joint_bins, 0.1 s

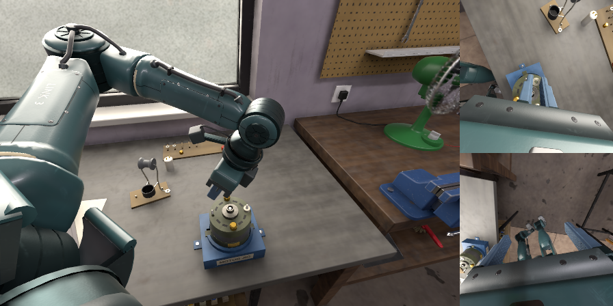R joints 109 65 -84 122 -71 105 -98, 351 -261 284, 1 0 -100, -37 -93 0, 110. L joints 113 45 -113 125 98 -101 -3, 341 245 181, -7 42 -91, 98 20 1, 15. Torso joints 433. Base. Camera 101 48 524, 66 44 -61, 55 -83 0

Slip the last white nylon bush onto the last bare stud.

128 128 128 128 128 128 128 255 127 126 128 130 129 129 135 0 128 128 128 128
